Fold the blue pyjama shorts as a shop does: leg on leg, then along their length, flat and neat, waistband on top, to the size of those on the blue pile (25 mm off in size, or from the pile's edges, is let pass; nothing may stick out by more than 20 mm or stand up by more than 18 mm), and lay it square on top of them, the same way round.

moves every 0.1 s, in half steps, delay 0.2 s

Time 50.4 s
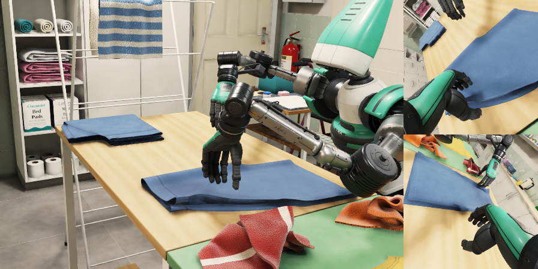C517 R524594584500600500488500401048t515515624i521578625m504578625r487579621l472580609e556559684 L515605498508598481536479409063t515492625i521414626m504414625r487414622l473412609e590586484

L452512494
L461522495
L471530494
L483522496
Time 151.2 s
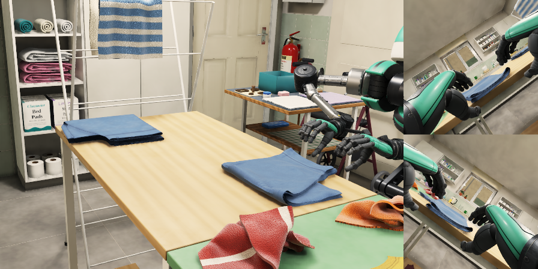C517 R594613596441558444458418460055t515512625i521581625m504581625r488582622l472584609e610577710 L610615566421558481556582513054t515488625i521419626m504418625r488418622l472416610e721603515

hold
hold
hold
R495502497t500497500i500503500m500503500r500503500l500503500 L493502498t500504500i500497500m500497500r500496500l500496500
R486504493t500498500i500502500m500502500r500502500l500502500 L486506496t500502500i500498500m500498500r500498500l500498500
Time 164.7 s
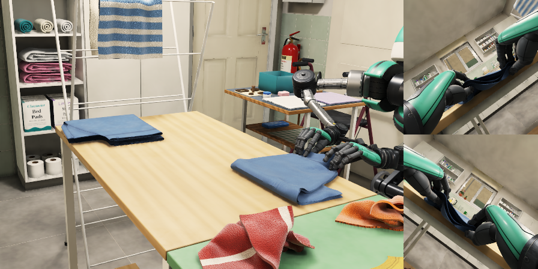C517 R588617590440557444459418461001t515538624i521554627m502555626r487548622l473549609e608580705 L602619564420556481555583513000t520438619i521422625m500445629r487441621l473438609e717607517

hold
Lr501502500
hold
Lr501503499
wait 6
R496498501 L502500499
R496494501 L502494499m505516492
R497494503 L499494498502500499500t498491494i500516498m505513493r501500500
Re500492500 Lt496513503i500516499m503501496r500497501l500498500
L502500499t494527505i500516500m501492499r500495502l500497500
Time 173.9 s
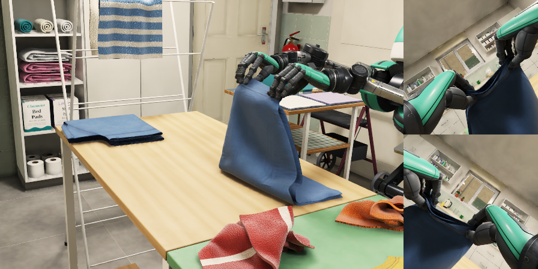C517 R532555561443562446455421458000t515539624i521555627m502553626r487547621l473549609e606551673 L546559532424562482561578515000t515462625i521446627m504448626r487453621l472451610e678570531

R460504482 L462504478
R460504482 L465506478
R464506483 L470508481
R479502492 L482504489
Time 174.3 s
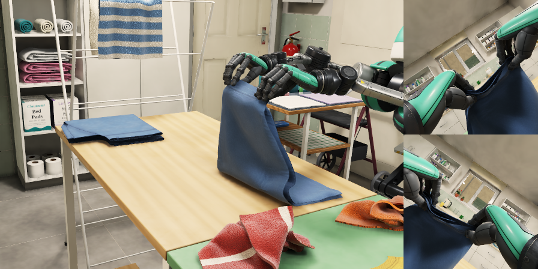C517 R523555556443562446455421458000t515539624i521555627m502553626r487547621l473549609e607552663 L538559528424562482561578514000t515462625i521446627m504448626r487453621l472451610e671567540

L495500494
hold
R500498503
hold
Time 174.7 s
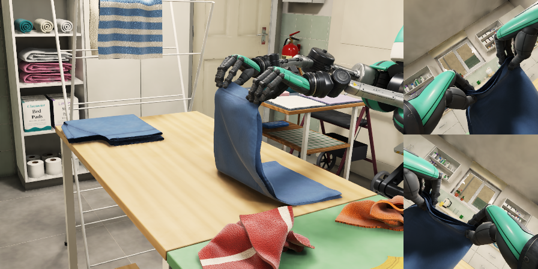C517 R519556554443562446455421458000t515539624i521555627m502553626r487547621l473549609e608553659 L534560526424562482560578514000t515462625i521446627m504448626r487453621l472451610e669566544

hold
hold
hold
hold
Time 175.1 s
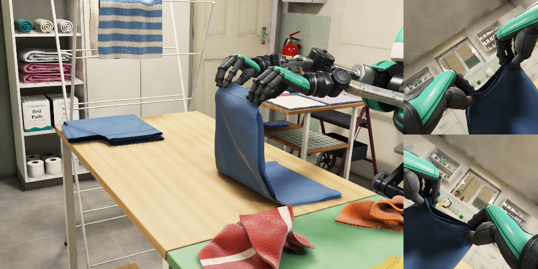C517 R519556554443562446455421458000t515539624i521555627m502553626r487547621l473549609e607553659 L534560526424562482560578514000t515462625i521446627m504448626r487453621l472451610e669566544

hold
hold
hold
hold
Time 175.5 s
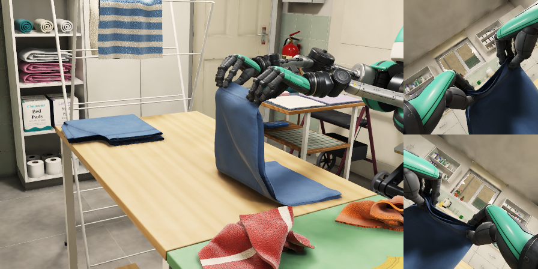C517 R519556554443562446455421458000t515539624i521555627m502553626r487547621l473549609e607553659 L534560526424562482560578514000t515462625i521446627m504448626r487453621l472451610e669566544

hold
hold
hold
hold
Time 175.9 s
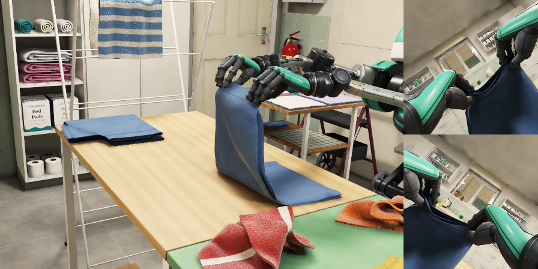C517 R519556554443562446455421458000t515539624i521555627m502553626r487547621l473549609e607553659 L534560526424562482560578514000t515462625i521446627m504448626r487453621l472451610e669566544

hold
hold
R507512508 L508512503
R515524511 L516522510e518518469
R520530514e486514536 L522528513e524526463
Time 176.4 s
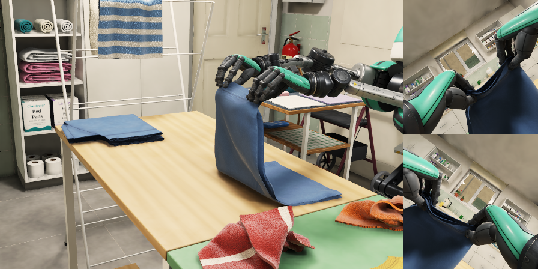C517 R519556554443561446455421458000t515539624i521555627m502553626r487547621l473549609e607553660 L535560526424562482560579514000t515462625i521446627m504448626r487453621l472451610e669567543

R523526514e489510536 L523526514e524528466
R527526516e490514538 L527526516498500501500e524530466
R530526516 L529524518
R534522518 L531522518
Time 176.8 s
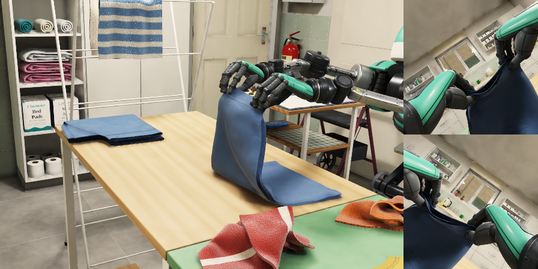C517 R524562557442561446455421458000t515539624i521555627m502553626r487547621l473549609e604557668 L539566529424562481560579514000t515462625i521446627m504448626r487453621l472451610e674573535

R537522521 L536520519
R540522521 L538522520
R541522523 L538522520
R541526523 L538524520
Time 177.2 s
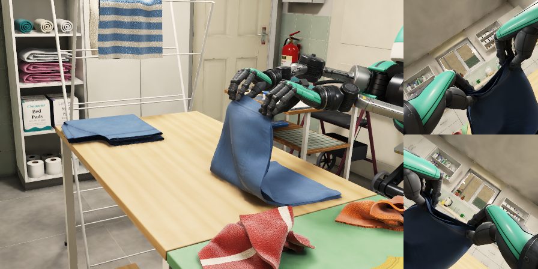C517 R531567561442561446455421458000t515539624i521555627m502553626r487547621l473549609e603560677 L546571533423561481560579514000t515462625i521446627m504448626r487453621l472451610e680579529

R538528522 L537526521
R537530521e501510531 L536530519
R538534520 L536532519
R538534520 L534532518e527520485
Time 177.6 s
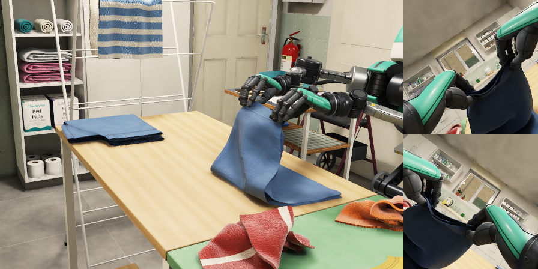C517 R539573566442561446455421458000t515539624i521555627m502553626r487547621l473549609e603564684 L554576537423561481560579514000t515462625i521446627m504448626r487453621l472451610e686585525

R536536519 L533536519e525522486
R534538518 L533536519e524524487
R534536518 L533536516e523524490
R533538519 L531534518e523524493
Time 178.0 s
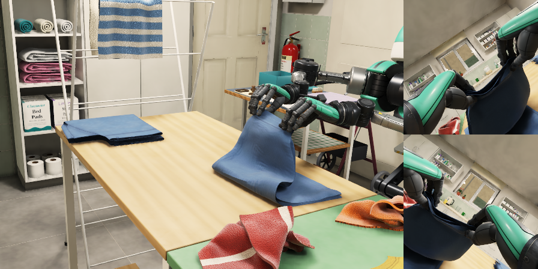C517 R547581570442561446455421458000t515539624i521555627m502553626r487547621l473549609e603568690 L561584541423561481560579514000t515462625i521446627m504448626r487453621l472451610e691590522

R533536519 L530534516e522522494
R531540518 L530536516e520522496
R529538515 L529538515e520522496
R526538515 L526536515e520522499
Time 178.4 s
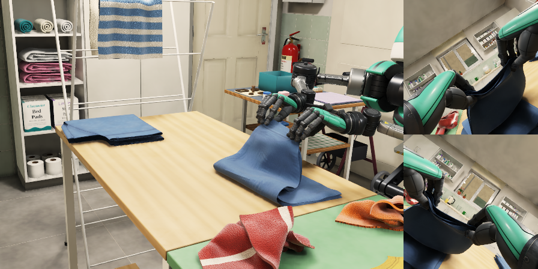C517 R554589573442561446455421458000t515539624i521555627m502553626r487547621l473549609e604572695 L567591544423561481560579514000t515462625i521446627m504448626r487453621l472451610e696595520

R526538515 L525536513e518522500
R526536515 L523532512e517518498
R525536513 L522534513e516518500
R520534511 L520532511e516518500
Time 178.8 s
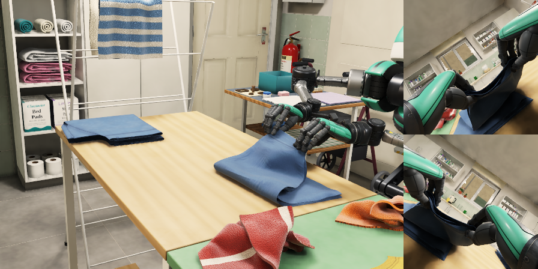C517 R560597576442561446455421458000t515539624i521555627m502553626r487547621l473549609e605575698 L573599547423561481560579514000t515462625i521446627m504448626r487453621l472451610e700600520

R520530511 L520528511e514516501
R520530511 L519528510e514516501
R516526510 L516526510e513514502
R510518505 L510516505e507508502
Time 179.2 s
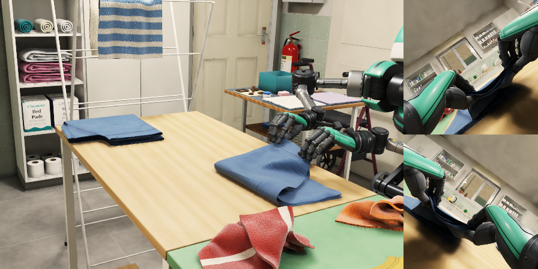C517 R564604579442561446455421458000t515539624i521555627m502553626r487547621l473549609e605579700 L577606550423562481560579514000t515462625i521446627m504448626r487453621l472451610e704603520

Le503502500
R503500500
hold
hold
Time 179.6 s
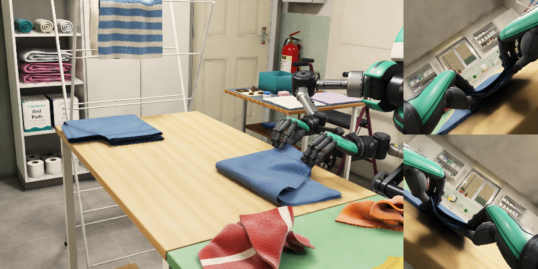C517 R566607580442561446455421458000t515539624i521554627m502553626r487547621l473549609e606580700 L579609551424562481560579514000t515462625i521446627m504448626r487453621l472451610e705605520

hold
R501500502500498500500 L504502502501498502500
R504504502 L507504502
R507506502502496499500 L508504503500496500500
R508506501 L510504502
R507506502500496500500 L511506504500496500500
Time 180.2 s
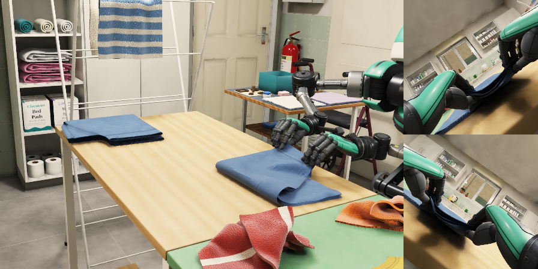C517 R567608580443561446456421458000t515539624i521555627m502553626r487547621l473549609e606580701 L580609551423561481559579515000t515462625i521446627m504448626r487453621l472451610e705605520

R507506502500496500500 L510508502
R507506502500496500500 L510506502500498500500
R507506502 L510504502502496499500
R506506500500498500500 L510504502
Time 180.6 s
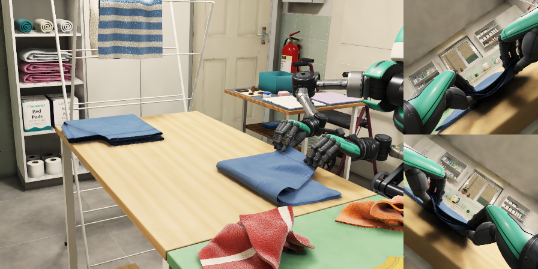C517 R568609580445562444457421456000t515539624i521555627m502553626r487547621l473549609e606581702 L582611551424561479559579516000t515462625i521446627m504448626r487453621l472451610e706607521

R504504502500496500500 L508504503500498500500
hold
hold
hold
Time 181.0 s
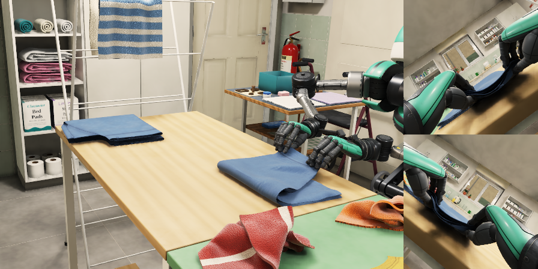C517 R569611580446562443458421455000t515539624i521555627m502553626r487547621l473549609e607581702 L584612552424562478559579518000t515462625i521446627m504448626r487453621l472451610e707608521

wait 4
R502500499500502500500t504534482i498477489m502490494r500501500l500501500 L502498499t505463481i498523490m501511495r500499500
Rt502521491i499486494m502494496r500503500l499505500 Lt502475490i499515494m501506497r500497500l500497500
R503500500t500501499i500501498m501505499r500511501l500509500 L502498499t500496498i500500499m501496499r500489501l499488501
Rt499492500i500510500m501509499r500515501l500515500 Lt500507499i500490499m501489499r500486500l499485501
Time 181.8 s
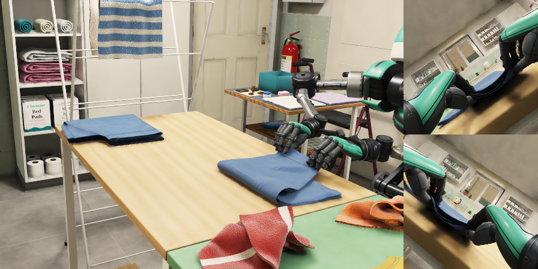C517 R569611580446562443457421455000t515539624i521555627m503553626r487548621l473549609e606581702 L584612552424562478559579518000t515462625i521446627m503448626r487452621l472450610e707608521

Rt499491500i499509499m501509499r500511500l500512500 Lt499508499i499487500m500489499l500490500
Rt499491501i499507499r500506499l500506500 Lt500509499i499491498m500491499r500493500l501495499
Rt500497500i500501499m500502500l500502500 Lt500504500i499498499m500498500l501498499
Rt500498500i500501500m500501500r500503500l500503500 Lt500502500i500501499m500499500r500497500l501497499
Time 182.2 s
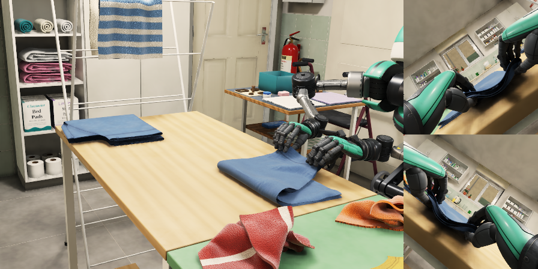C517 R569611580446562443457421455016t515532624i521563626m504563625r487562622l472564609e606581702 L584612552424562478559579518016t515468624i521436626m504437625r487439621l472437610e707607521

Rt500498500i500501500m500502500r500503500l500504500 Lt500501500i500499500m500499500r500497500l500496500
R503498500t500497500i500502500m500503500r500504500l500504500 L501498502t500503500i500497500m500497500r500496500l500495500
R504498502t500497500i500503500m500504500r500504500l500504500 L505498503t500503500m500497500r500496500l500496500
R507498505 L508500503t500503500i500497500m500497500l500497500
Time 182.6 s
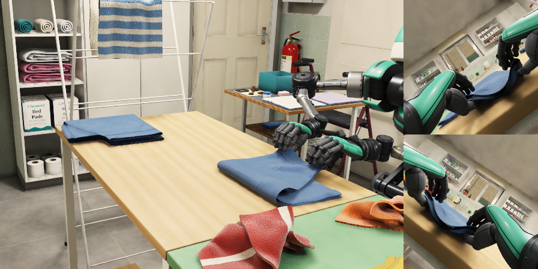C517 R569611580446562443457421455022t515528624i521565625m504565625r487565621l472567609e606581702 L584612552424562478559579518021t515471624i521435625m504435625r487435622l473433609e707607521

R511500506t500498500i500503500m500502500r500503500l500503500 L510500505t500502500m500497500r500497500l500497500
R514500507t500498500m500502500 L512500508t500502500i500498500
R518500508i500502500 L518498511e509496495
R520498511l500501500 L520498511e510496494
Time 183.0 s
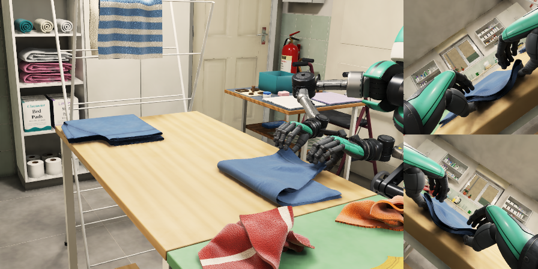C517 R571611581446562443457421455028t515526624i521568625m504569625r487569621l472571609e607581703 L585612552424562478559579518028t515475624i521431625m504431625r487431622l472429609e708608520

R522498513 L523498512e512498495
R523498512 L523500512
R523496512 L522496513
R523494512e502492509 L522496513
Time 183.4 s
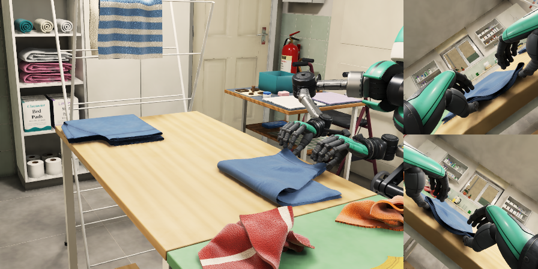C517 R575611583446562443457421455031t514524624i521570625m504570625r487570621l472572609e608582705 L590612555424561478559579518030t515476624i521431625m504430625r487430622l472428609e711607519

R520490511 L522492513
R519484510 L519486510
R515476508 L515476508
R510468505 L511468506
